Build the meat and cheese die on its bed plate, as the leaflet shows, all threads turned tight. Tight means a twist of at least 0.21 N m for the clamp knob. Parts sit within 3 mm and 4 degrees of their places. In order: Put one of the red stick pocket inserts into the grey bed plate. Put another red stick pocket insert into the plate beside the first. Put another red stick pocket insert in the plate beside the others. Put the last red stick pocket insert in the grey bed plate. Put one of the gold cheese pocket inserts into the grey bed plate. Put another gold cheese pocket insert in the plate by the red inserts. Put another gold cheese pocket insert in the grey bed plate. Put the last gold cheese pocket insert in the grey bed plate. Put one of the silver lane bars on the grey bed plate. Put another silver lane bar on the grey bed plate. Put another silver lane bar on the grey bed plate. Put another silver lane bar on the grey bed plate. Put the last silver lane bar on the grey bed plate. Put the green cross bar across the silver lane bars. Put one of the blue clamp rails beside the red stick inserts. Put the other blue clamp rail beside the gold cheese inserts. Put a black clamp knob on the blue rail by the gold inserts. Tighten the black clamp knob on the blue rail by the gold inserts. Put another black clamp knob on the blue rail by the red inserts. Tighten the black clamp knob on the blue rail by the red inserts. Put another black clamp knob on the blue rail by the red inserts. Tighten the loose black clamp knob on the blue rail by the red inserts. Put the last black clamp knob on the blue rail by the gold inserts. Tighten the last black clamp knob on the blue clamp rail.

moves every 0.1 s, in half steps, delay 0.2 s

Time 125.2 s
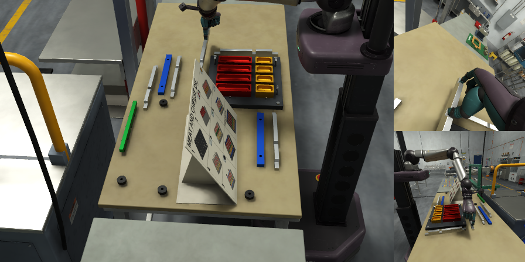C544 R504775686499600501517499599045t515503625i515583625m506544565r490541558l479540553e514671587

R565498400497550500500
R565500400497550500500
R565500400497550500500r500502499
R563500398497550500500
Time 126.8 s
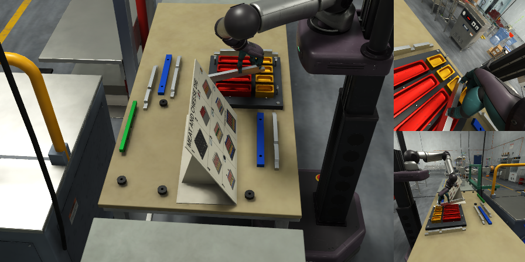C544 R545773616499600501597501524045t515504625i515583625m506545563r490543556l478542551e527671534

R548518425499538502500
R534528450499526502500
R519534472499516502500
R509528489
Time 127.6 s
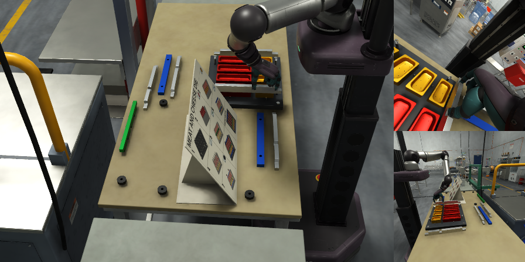C544 R557779597499600501600501490045t515504625i515583625m506545563r490543556l478542551e530670530

R503498503499500504500
R505500504499500510500t500531497
R506504502499500513500
R504508501499500513500
R504510501
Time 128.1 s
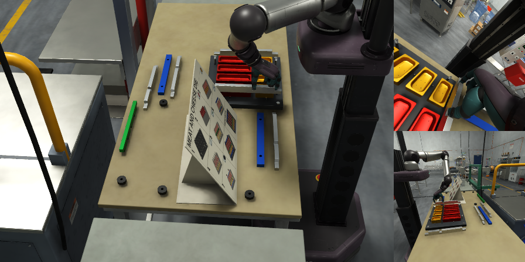C544 R557780597498600501599502490045t515504625i515583625m506545563r490543556l478542551e530670530

R502510501
R503510503
R502512501
R502512501
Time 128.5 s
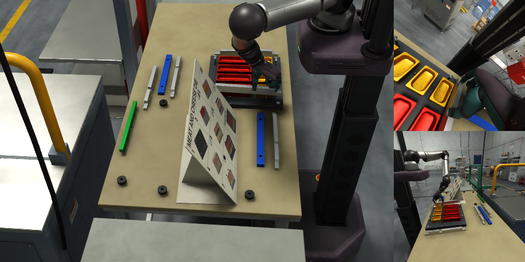C544 R558781597493600500599507490045t514504625i515583625m506545563r490543556l478542551e529669531

R500512503500500500500
R500510503498500499500
R500508503498500496500
R500508503498500496500t502530497
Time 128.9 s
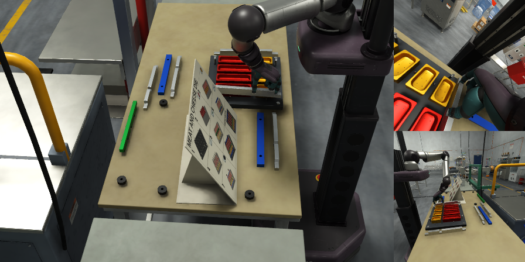C544 R557784597493600500599507490045t513504625i515583625m506545563r490543556l478542551e529671532

R500508503500500497500
R500510503500500497500
R500510503
R500512503
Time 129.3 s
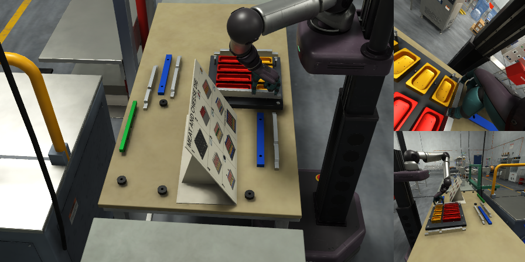C544 R557786597496600500599503490045t514504625i515583625m506545563r490543556l478542551e528674532

R502512501
R502512501
hold
hold
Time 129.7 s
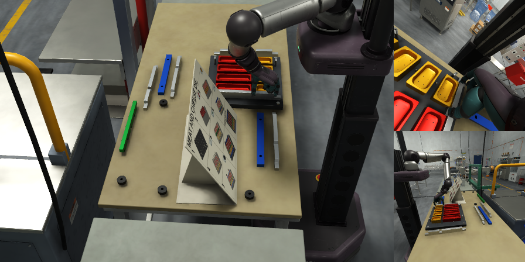C544 R557788597498600500599502490045t514504625i515583625m506545563r490543556l478542551e527676533

hold
R502502501500498500500t501517500i502483499
Rt500502500i500498500
Rt500498500i500502500
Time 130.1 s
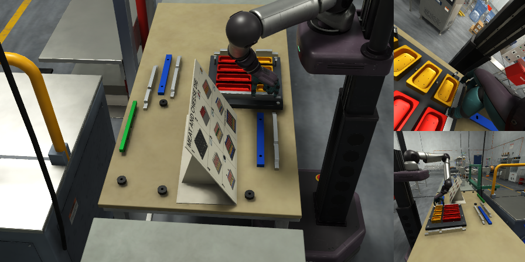C544 R557789597499600500599501490045t515503625i514583625m506545563r490543556l478542551e527677533

R502502501500500503500t500497500i500503500
hold
hold
R502492501
R502472501i500502500
